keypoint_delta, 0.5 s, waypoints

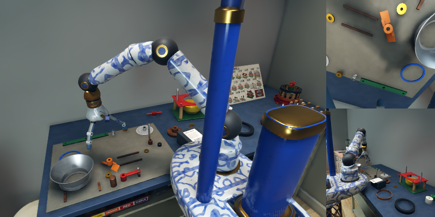R -271 524 743, 9 100 2, -97 9 -22, 142, tips 0 -102 132, 89 51 133, -88 51 134. Base. Camera 686, 0 47 88, 100 0 0

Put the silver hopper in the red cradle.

R410536372480516495478486496t500500500i501500499m499501499
